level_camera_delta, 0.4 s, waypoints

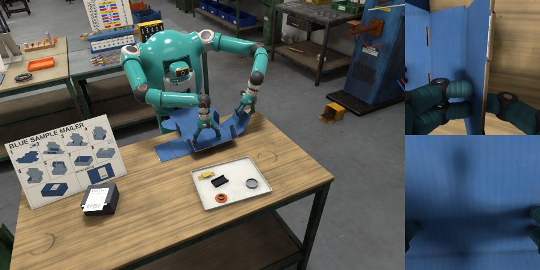R -41 901 1173, 0 100 -1, 92 0 40, 121, tips 0 -69 146, 12 69 146, -12 69 147. L 162 847 1284, -30 95 -6, 87 30 38, 0, tips 0 10 129, 12 -7 131, -12 -7 131. Base. Camera 1739, -4 59 80, 100 7 0

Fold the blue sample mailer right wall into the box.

R496512500499500505485t500500499i500489503m500494501 L505501501499500501500t500494497i500506497m500507496 B500500500
